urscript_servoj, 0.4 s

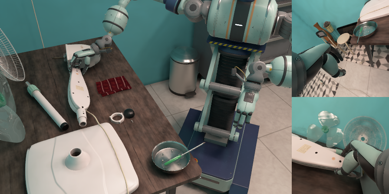R joints 38 105 -77 100 -19 -31 150, 434 -720 79, 54 -16 -83, 53 -70 48, 29, tips 15 17 125, 15 77 125, 6 45 63, -11 38 99. L joints 85 39 -86 116 51 -84 78, 545 106 123, 0 0 -100, -100 0 0, 31, tips 15 -23 124, 24 -70 125, 7 -70 125, -10 -40 66. Torso joints 292. Camera 1496 97 982, -71 -29 -64, -38 93 0
servoj([0.6609, 1.8307, -1.3411, 1.7392, -0.3348, -0.5442, 2.6245]) # right
rq_move(178) # right
set_thumb([0.015, 0.017, 0.125]) # right
set_index([0.015, 0.077, 0.125]) # right
set_middle([0.006, 0.045, 0.063]) # right
set_ring([-0.011, 0.038, 0.099]) # right
servoj([1.4876, 0.6778, -1.4980, 2.0241, 0.8832, -1.4695, 1.3666]) # left
rq_move(172) # left
set_thumb([0.015, -0.023, 0.124]) # left
set_index([0.024, -0.070, 0.125]) # left
set_middle([0.007, -0.070, 0.125]) # left
set_ring([-0.010, -0.040, 0.066]) # left
set_torso([0.292])

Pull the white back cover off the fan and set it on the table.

servoj([0.6630, 1.8235, -1.3425, 1.7260, -0.3404, -0.5309, 2.6316]) # right
rq_move(217) # right
set_thumb([0.017, 0.041, 0.119]) # right
set_index([0.017, 0.054, 0.120]) # right
set_ring([-0.011, 0.050, 0.110]) # right
servoj([1.4878, 0.6733, -1.4987, 2.0192, 0.8836, -1.4701, 1.3657]) # left
rq_move(170) # left
set_thumb([0.015, -0.024, 0.124]) # left
set_index([0.024, -0.069, 0.125]) # left
set_ring([-0.010, -0.041, 0.065]) # left
